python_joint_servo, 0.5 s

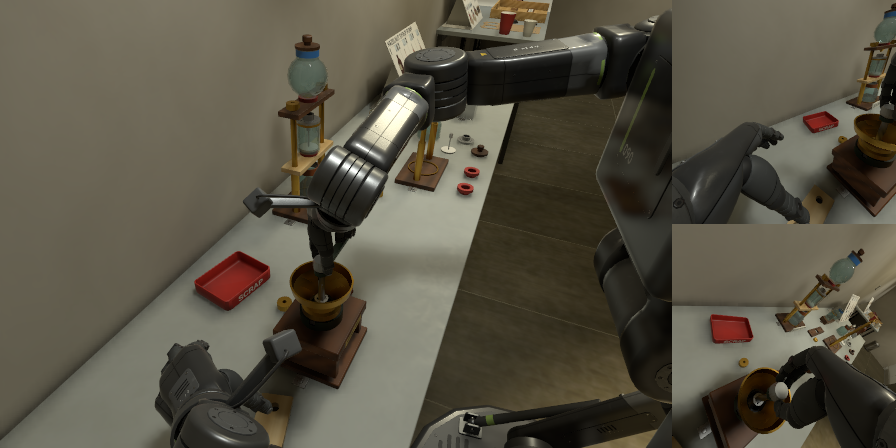R joints 82 -8 -94 72 61 -116 143, 455 49 209, -1 -1 -100, 40 -92 0, 21, tips 10 28 124, 24 65 125, 6 63 125, -10 41 57, -22 42 51. L joints 25 39 -13 83 84 -62 -13, 518 253 162, -5 -56 -83, -92 34 -17, 96, tips 15 12 123, 21 -106 124, 4 -106 125, -13 -107 122, -28 -104 102. Torso joints 328. Base. Camera 311 547 650, 20 -79 -58, -96 -26 2
right.servo_j([1.425, -0.146, -1.638, 1.251, 1.063, -2.021, 2.498])
right.gripper.move(0.021)
right.move_thumb(0.010, 0.028, 0.124)
right.move_index(0.024, 0.065, 0.125)
right.move_middle(0.006, 0.063, 0.125)
right.move_ring(-0.010, 0.041, 0.057)
right.move_little(-0.022, 0.042, 0.051)
left.servo_j([0.431, 0.675, -0.223, 1.452, 1.462, -1.084, -0.233])
left.gripper.move(0.096)
left.move_thumb(0.015, 0.012, 0.123)
left.move_index(0.021, -0.106, 0.124)
left.move_middle(0.004, -0.106, 0.125)
left.move_ring(-0.013, -0.107, 0.122)
left.move_little(-0.028, -0.104, 0.102)
torso.move(0.328)
base.move(0.000, 0.000, 0.000)

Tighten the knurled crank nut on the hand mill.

right.servo_j([1.426, -0.145, -1.639, 1.250, 1.063, -2.016, 2.494])
right.gripper.move(0.040)
right.move_thumb(0.013, 0.019, 0.124)
right.move_index(0.024, 0.073, 0.125)
right.move_middle(0.006, 0.074, 0.125)
right.move_ring(-0.010, 0.040, 0.060)
right.move_little(-0.021, 0.040, 0.056)
left.servo_j([0.430, 0.675, -0.222, 1.454, 1.462, -1.084, -0.232])
